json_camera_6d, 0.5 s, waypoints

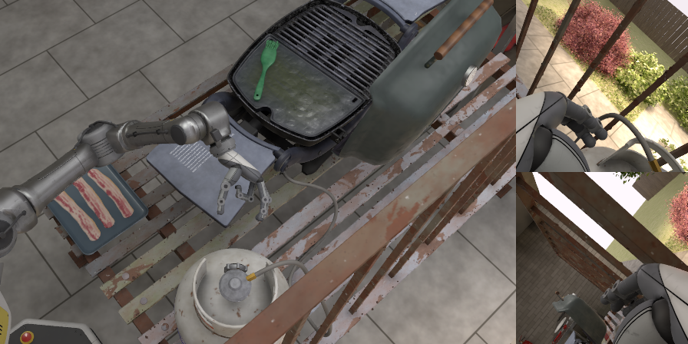R -224 359 1013, 7 -84 54, 100 10 1, 104, tips 9 -10 133, 25 112 135, 7 113 135, -11 113 131. L -41 95 1354, -15 99 -8, -94 -17 -28, 79, tips 11 -4 134, 26 -98 136, 7 -99 135, -11 -43 71. Camera 1747, 6 -48 -88
{"right": {"position": [-0.224, 0.359, 1.013], "rotation": [0.063, -0.533, -0.844, 0.995, 0.096, 0.013], "gripper": 0.104, "thumb": [0.009, -0.010, 0.133], "index": [0.025, 0.112, 0.135], "middle": [0.007, 0.113, 0.135], "ring": [-0.011, 0.113, 0.131]}, "left": {"position": [-0.041, 0.095, 1.354], "rotation": [0.292, -0.030, -0.956, -0.944, -0.169, -0.283], "gripper": 0.079, "thumb": [0.011, -0.004, 0.134], "index": [0.026, -0.098, 0.136], "middle": [0.007, -0.099, 0.135], "ring": [-0.011, -0.043, 0.071]}}

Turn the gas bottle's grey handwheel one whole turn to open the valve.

{"done": true}
